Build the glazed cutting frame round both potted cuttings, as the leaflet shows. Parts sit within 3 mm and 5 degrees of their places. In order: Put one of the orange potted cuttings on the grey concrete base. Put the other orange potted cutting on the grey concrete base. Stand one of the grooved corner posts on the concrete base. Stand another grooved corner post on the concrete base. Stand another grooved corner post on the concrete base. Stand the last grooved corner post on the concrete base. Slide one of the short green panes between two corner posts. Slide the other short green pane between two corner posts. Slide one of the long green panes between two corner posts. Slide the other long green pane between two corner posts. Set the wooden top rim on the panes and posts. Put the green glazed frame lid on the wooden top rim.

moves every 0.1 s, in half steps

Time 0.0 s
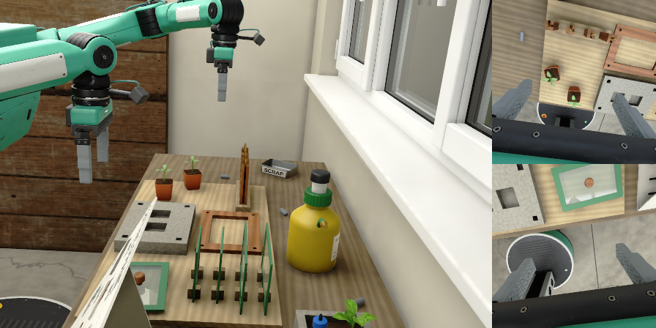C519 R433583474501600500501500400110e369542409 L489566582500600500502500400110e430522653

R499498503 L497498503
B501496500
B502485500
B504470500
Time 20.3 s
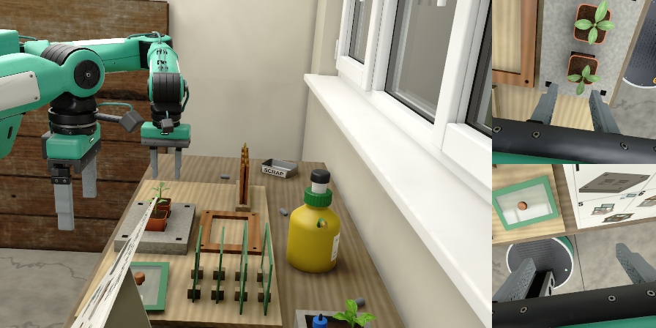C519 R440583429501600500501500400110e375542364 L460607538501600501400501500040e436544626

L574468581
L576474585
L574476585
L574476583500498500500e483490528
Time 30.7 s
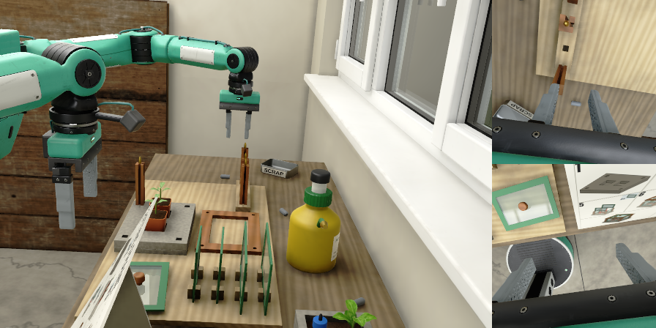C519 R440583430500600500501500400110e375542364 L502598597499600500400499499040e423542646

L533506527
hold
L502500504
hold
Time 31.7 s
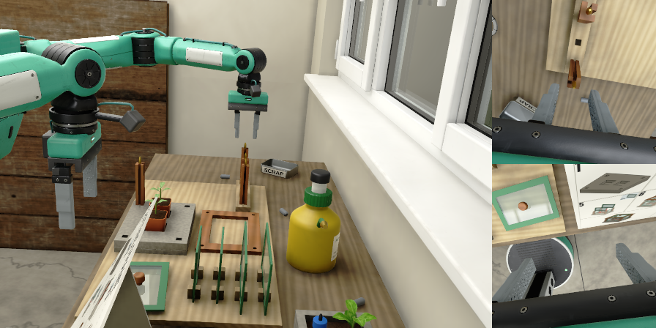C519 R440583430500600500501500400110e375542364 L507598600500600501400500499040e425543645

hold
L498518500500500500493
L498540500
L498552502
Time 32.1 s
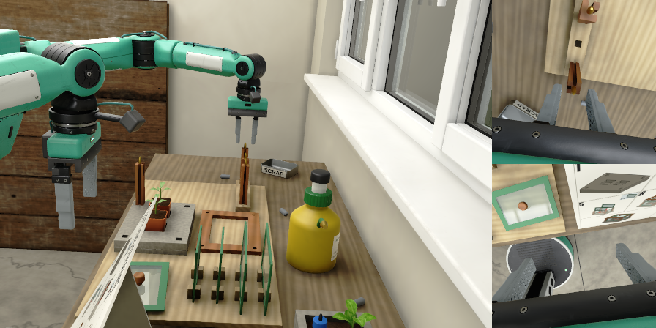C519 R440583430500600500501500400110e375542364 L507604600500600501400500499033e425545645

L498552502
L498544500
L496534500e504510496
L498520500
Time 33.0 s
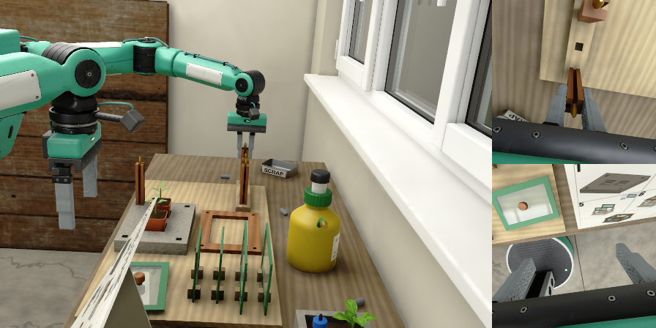C519 R440583430500600500501500400110e375542364 L507614600500600501400500499019e425550645

L496470502
L493442495498498500500
L475430466500486500500
L454436436500470500500
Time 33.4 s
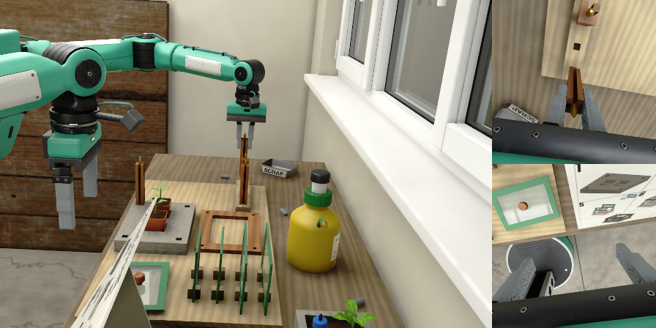C519 R440583430500600500501500400110e375542364 L505604597500600500400500495019e425546645

L439448413500460500500e503472492
L432458402500454500500e507470485
L430462398500452500500
L430464398498452502500
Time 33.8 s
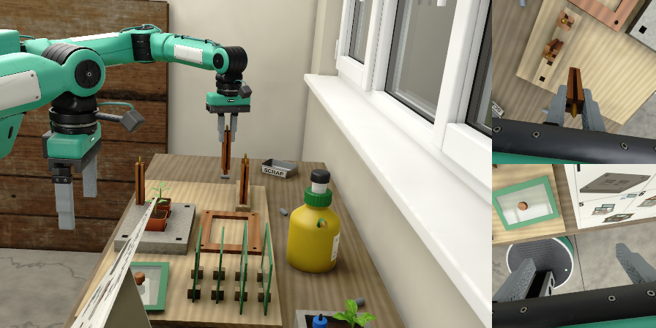C519 R440583430500600500501500400110e375542364 L492595577501600501407501464019e426540643

L432464398498454502500
L430466398498454502500e522476460
L430464398500452500500e524466452
L430464398500452500500e525468445
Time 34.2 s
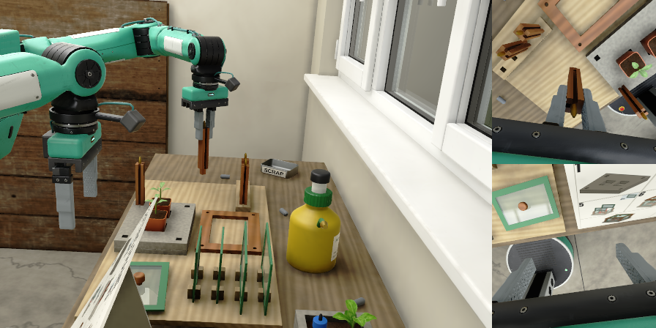C519 R440583430500600500501500400110e375542364 L477588556500600501424501434019e430534635

L430470398500452500500e526472439
L430480398498452500500e526476435
L430490398498452500500e525476429
L428496396498452500500e525478423
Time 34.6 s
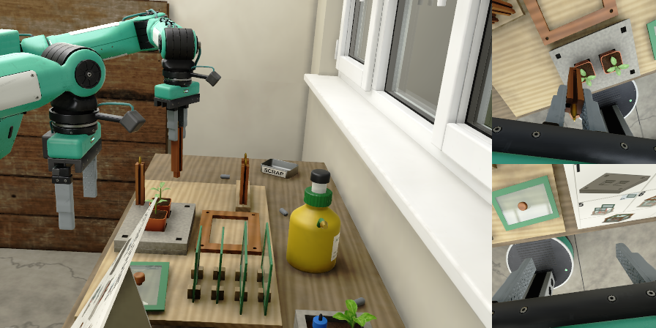C519 R440583430500600500501500400110e375542364 L463583533500600501451501413019e435528622

L428498396498452500500e524480415
L428500396498452500500e521482408
L428502396498452500500e517480404
L432508402498454500500
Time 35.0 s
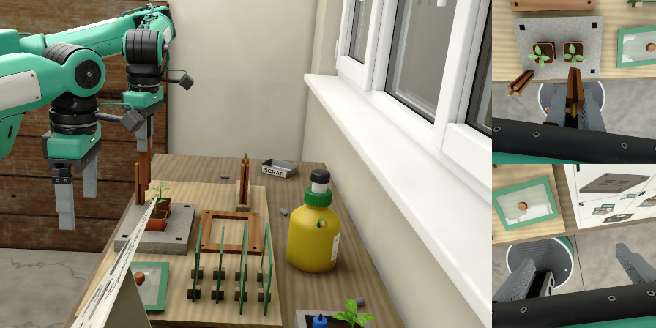C519 R440583430500600500501500400110e376542364 L448584511501600500484501401019e439523603

L451540430498468500500
L473574464500482500500
L491584489
L496574498498498500500e509534491
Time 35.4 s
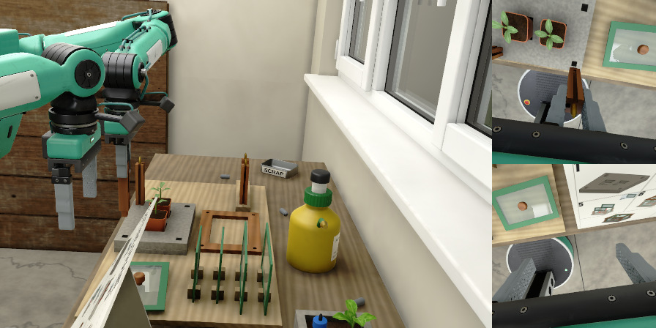C519 R440583430500600500501500400110e376541364 L442596500500600501501501400019e442528592

L498552502e506524497
L498532502
L498514502
hold
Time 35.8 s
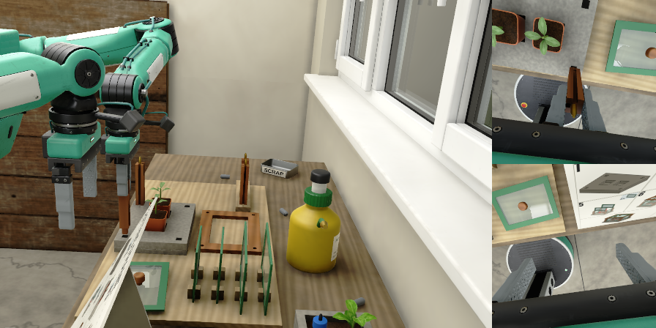C519 R440583430500600500501500400110e376542364 L442605500500600500501500400019e443531591

hold
L498498502
hold
L498500502
L496500502
L496504502
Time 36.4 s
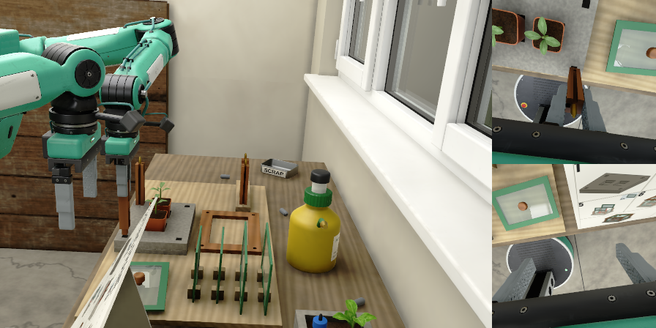C519 R440583430500600500501500400110e376542364 L441605500500600500501500400019e443531591

L496506502
L498510502
L498510502
L498510502
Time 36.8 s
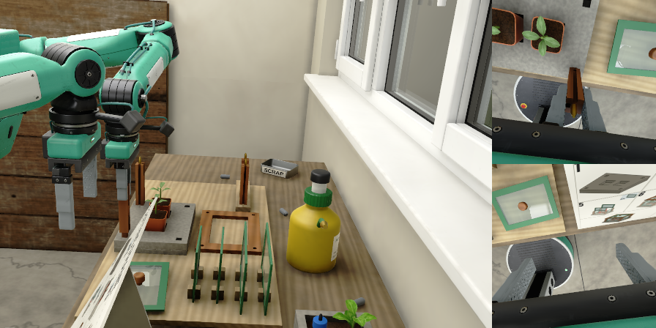C519 R440583430500600500501500400110e376542364 L441607500500600500501500400019e443533591

L498510502
L498510502
L498510500
L498510500
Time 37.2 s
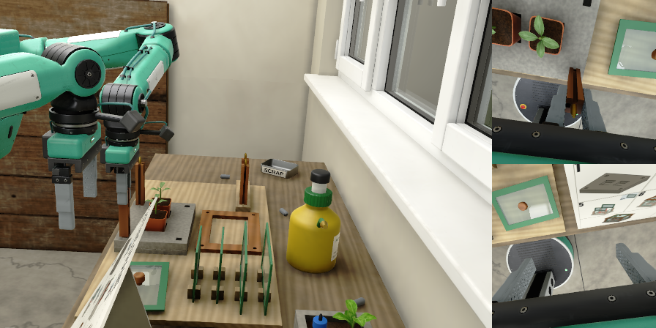C519 R440583430500600500501500400110e376542364 L441610500500600500501500400019e443534591

L498506502
hold
hold
L496500502500500500517
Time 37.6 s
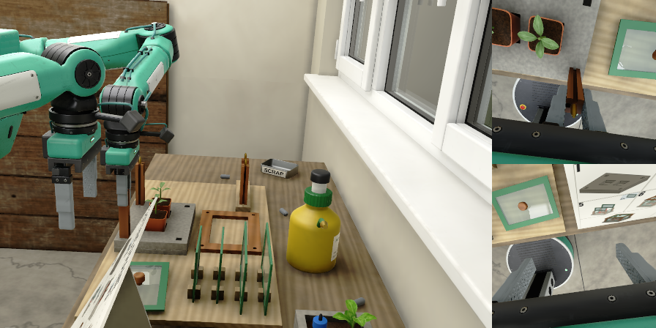C519 R440583430500600500501500400110e376542364 L441611500500600500501500400019e444535591

hold
hold
hold
L498492502
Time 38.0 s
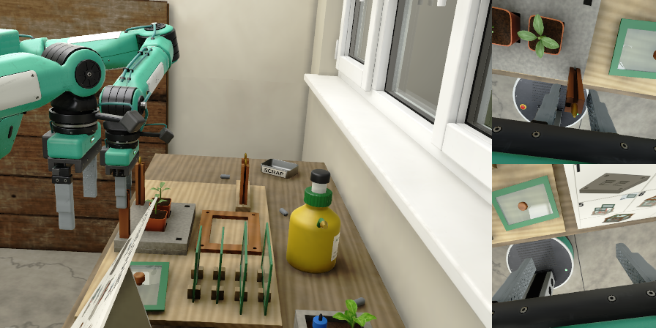C519 R440583430500600500501500400110e376542364 L441611500500600500501500400036e444535591

L498468502
L502440504
L514424517
L531428533500498500504e489466531
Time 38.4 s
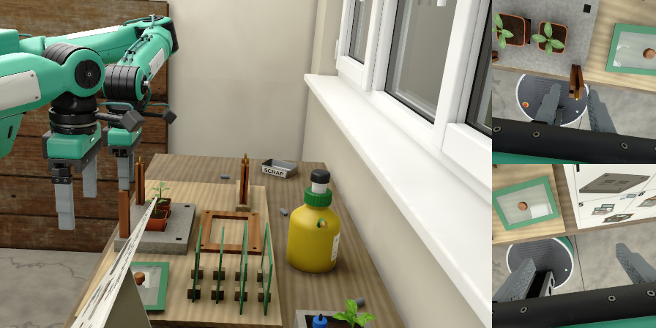C519 R440583429500600500501500400110e376542364 L443599502500600500501500400037e442530593

L553458555e489480551
L571486570500500500500
L580500577
L580502579
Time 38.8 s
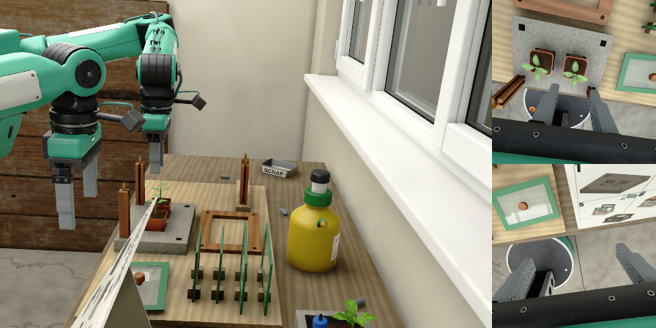C519 R440583430500600500501500400110e376542364 L459595517500600500501500400040e440529606

L578502579
L578502577
L580502577e490510539
L580502577e491506531
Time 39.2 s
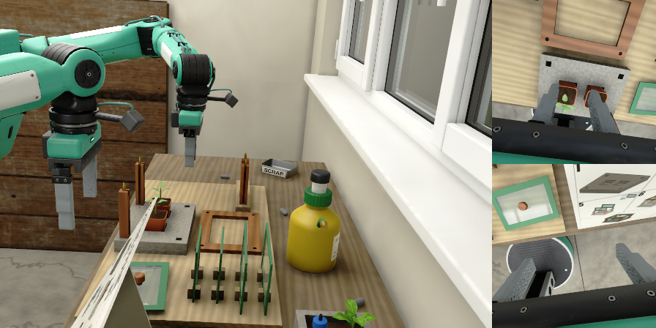C519 R440583430500600500501500400110e375542364 L476596533500600500501500400040e438532616

L578502577
L578502577
L580502577
L577502575
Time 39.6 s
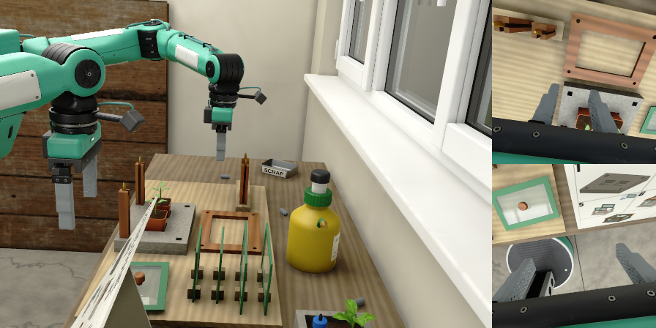C519 R440583430500600500501500400110e375542364 L493597549500600500501500400040e436535622

L571502572e500510504
L564502564
L551502549
L533504535
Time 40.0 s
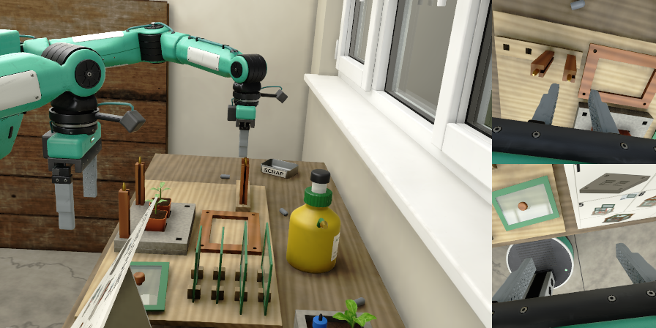C519 R440583430500600500501500400110e375542364 L506598561499600500501500400040e436537623

L516502519
hold
hold
L498502500500500500493
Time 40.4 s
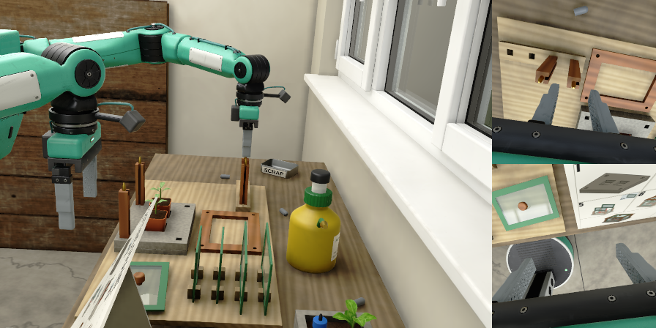C519 R440583430500600500501500400110e375542364 L507598562500600500501500400039e436537623

L498518502
L498536502
L496548502
L496552502e506524495
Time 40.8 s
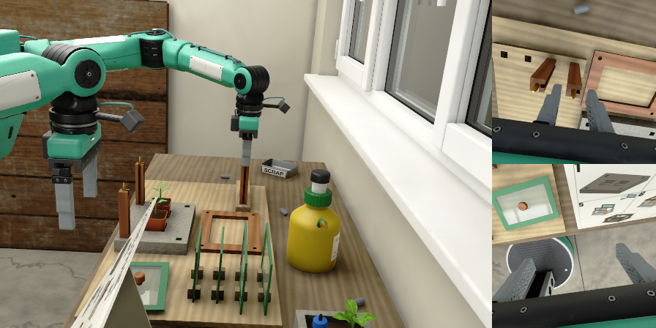C519 R440583430500600500501500400110e375542364 L507607562500600501501501400033e437541623

L498544502e504518496
L498534500
L498520500
L498510502500500498467
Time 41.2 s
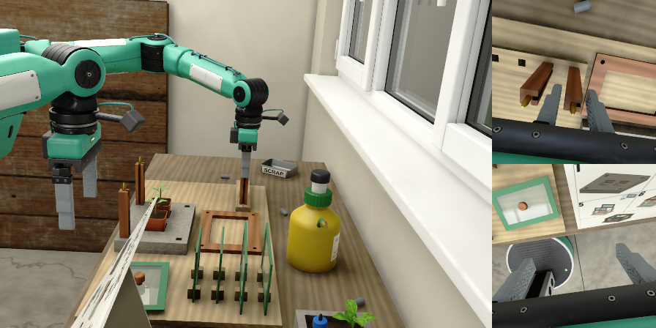C519 R440583430500600500501500400110e375542364 L507613562500600501501501400033e437544623

hold
L498500502
hold
L498494502
L496470502
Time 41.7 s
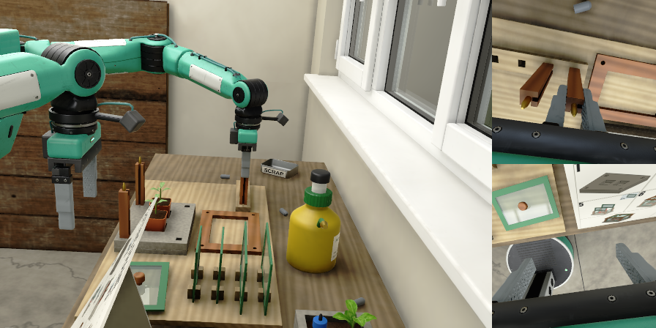C519 R440583430500600500501500400110e375542364 L507613562500600501501501400019e437544623

L494444497500504500500
L479440472500522500500
L462456441500542500500e508478475
L450476420500558500500e511484467
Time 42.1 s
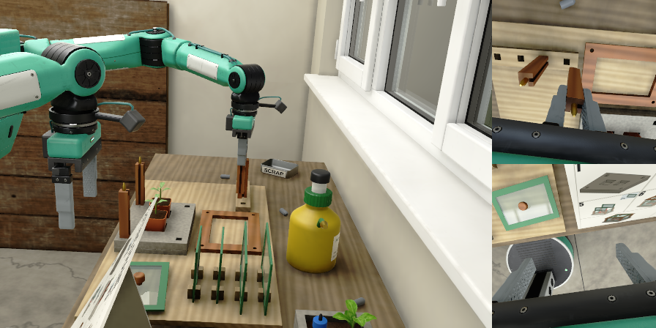C519 R440583430500600500501500400110e375542364 L503603556501600500485501401019e437539622

L447488413500564500500e514494460
L445494411500566500500e516500456
L443496411500568502500e516500452
L445494411500568500500
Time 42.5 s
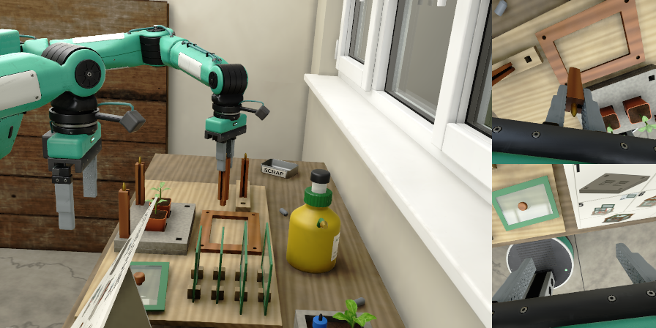C519 R440583430500600500501500400110e375542364 L492602537500600501441501419019e440538614

L445494409500566500500
L443494409500566500500
L445494411498566500500e512502441
L447494413498566500500e510498437
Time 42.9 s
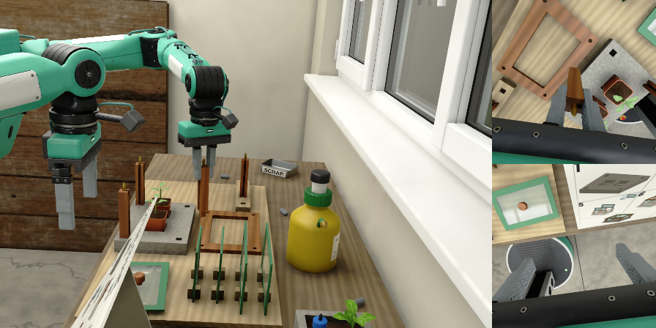C519 R440583430500600500501500400110e375542364 L481601517501600501410501457019e443538602

L448494419500562500500
L455500430500554500500
L467508447500542500500
L479518470498524500500
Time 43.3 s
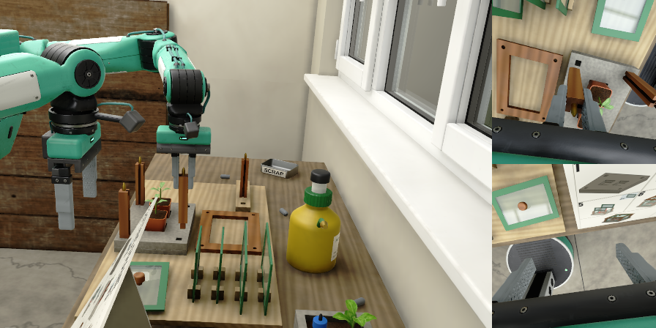C519 R440583429500600500501500400110e376542364 L472601502500600501400501495019e444539590

L489524489
L496518500
L498506502500500500500
hold
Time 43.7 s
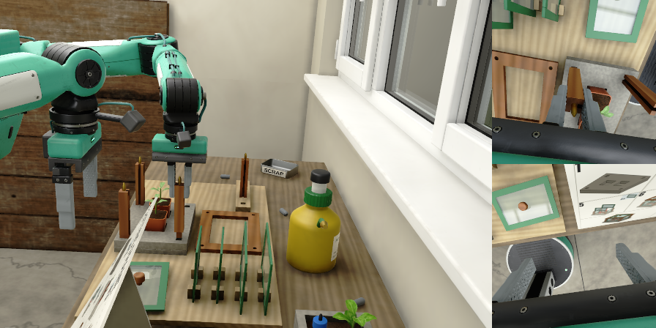C519 R440583430500600500501500400110e376542364 L471605500500600500400500499019e445541589

hold
L498498502
L496500504
L496504504
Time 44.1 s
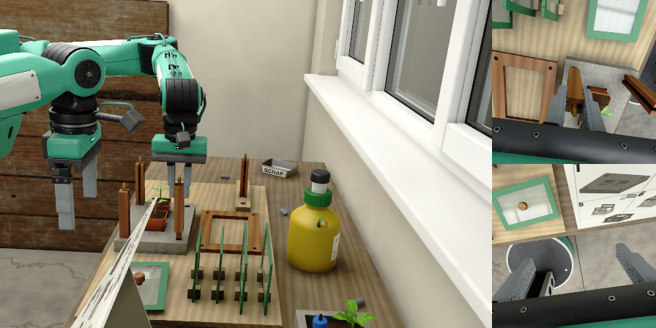C519 R440583430500600500501500400110e376542364 L471605501500600500400500499019e445541589

L498508504
L498510502
L498510502
L498510502
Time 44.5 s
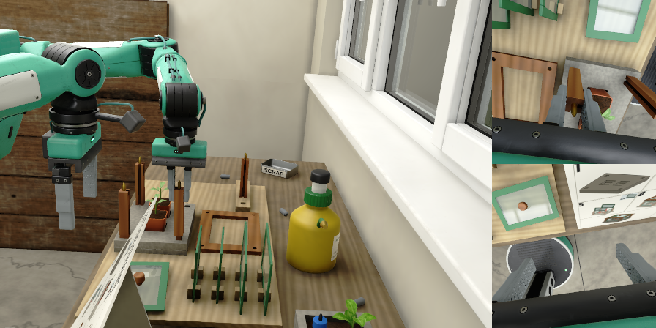C519 R440583430500600500501500400110e376542364 L471608501500600500400500499019e445543590

L498510502
L498510502
L498510502e501502492
L498508502
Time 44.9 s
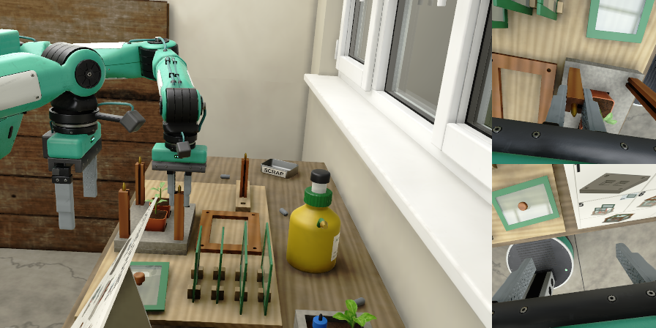C519 R440583430500600500501500400110e376542364 L471610501500600500400500499019e445544589

L498504502
hold
hold
R515478513500516500460 L498500502500500500517
R535458525500532500460
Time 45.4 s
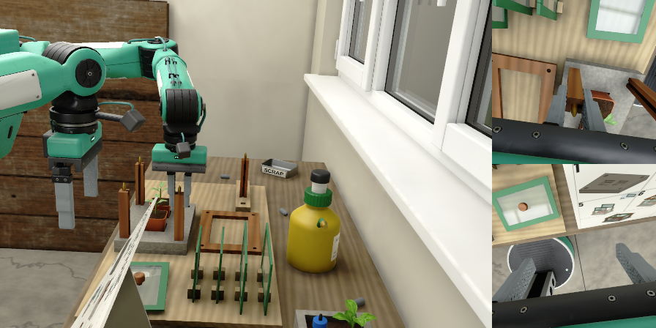C519 R441581430500600500497500400104e377541365 L471610501500600500400500499020e445544589

R558442539500548500460 L498500502
R575442549500558500467 L498494502
R590460558500564500500e594452555 L496468502
R598488563498568498500e594460561 L498440504
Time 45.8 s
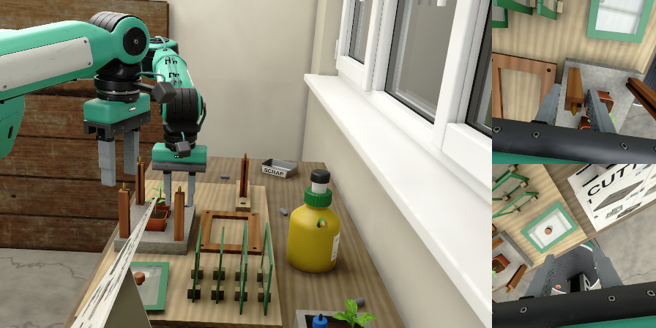C519 R457571440500600500458500409050e394532374 L471609501500600500400500499036e445543590

R596520561498568498500e590476564 L508424521
R590546558500568498500e582496560 L518428544500500500504
R584566554500568498500e574506557 L533454573
R579578553500566498500e570514558 L543484594
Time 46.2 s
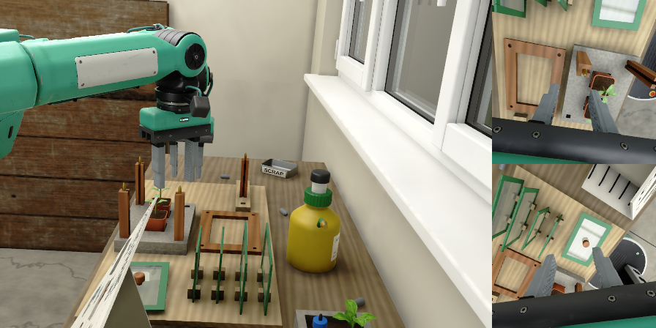C519 R476579452500600500420500441050e411529386 L475595509501600500400501499040e443536597

R577582549500564498500 L548500606
R573578545500562498500 L546504606
R562568540502554498500 L546504604e484508566
R551556533502546498500 L546502604e484506560
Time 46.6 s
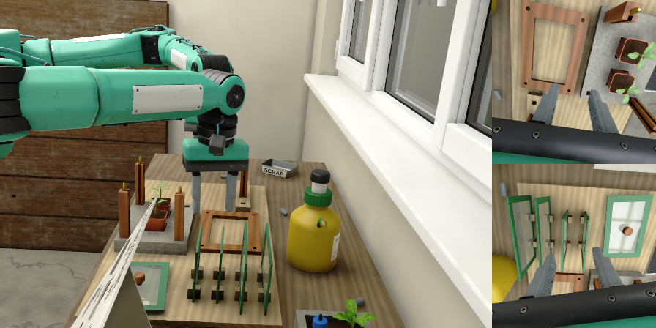C519 R492595461500600500402500481050e424534398 L486596531500600500400500499040e440537613

R536542523500534498500 L548500606e481508558
R524528516500522498500 L548502606e483508550
R511514509500512498500 L548504604
L548502602
